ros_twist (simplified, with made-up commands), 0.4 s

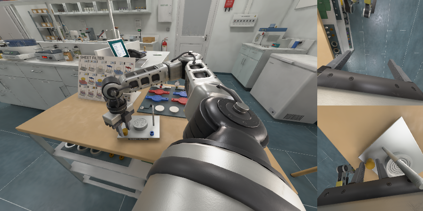R 361 -283 846, 0 0 -100, -4 -100 0, 32. L 407 224 1171, 0 0 -100, 0 100 0, 110. Base. Head -62 36. Camera 81 -77 1212, 38 -71 -59, -88 -47 0

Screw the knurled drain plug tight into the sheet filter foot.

right_twist: {linear: {x: 0.000, y: 0.000, z: 0.000}, angular: {x: 0.00, y: 0.00, z: -0.93}}
right_gripper: {position: 0.000}
left_twist: {linear: {x: 0.000, y: 0.000, z: 0.000}, angular: {x: 0.00, y: 0.00, z: 0.00}}
left_gripper: {position: 0.110}
cmd_vel: {linear: {x: 0.000, y: 0.000}, angular: {z: 0.000}}
head: {pan: 0.00, tilt: 0.00}
